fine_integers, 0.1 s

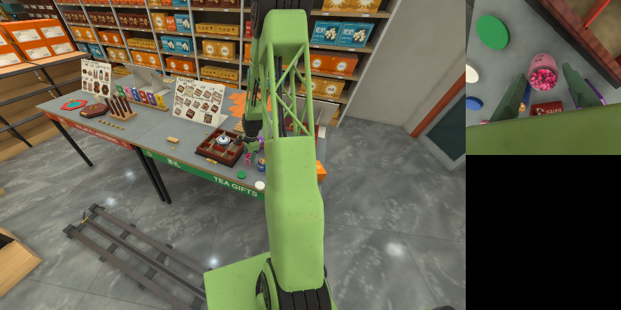R 683 -116 44, -1 0 -100, 99 15 -1, 68. Base. Head -16 43. Camera 20 172 746, 70 -20 -69, -28 -96 0
68301,-11594,4447,-20467,-23758,39,6831,0,0,0,-2797,7574

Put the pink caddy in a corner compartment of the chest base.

68299,-11594,4447,-20474,-23768,29,4531,2,-6,-4,-2799,7575
